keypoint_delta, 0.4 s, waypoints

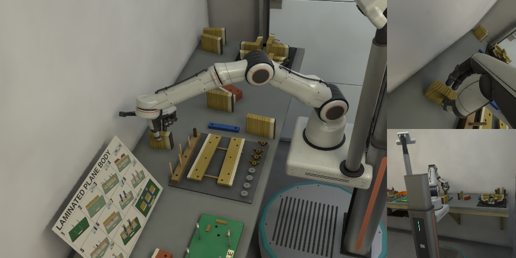R -255 1218 1312, 0 100 0, 15 0 99, 36, tips 21 38 177, 33 95 178, 9 95 178, -14 57 94, -30 56 85. Base. Camera 2164, -6 68 73, 100 9 0

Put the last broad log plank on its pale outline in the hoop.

R500499499503501520497500484t500510500i500489500m500490500r500500499l500500500 B500500500
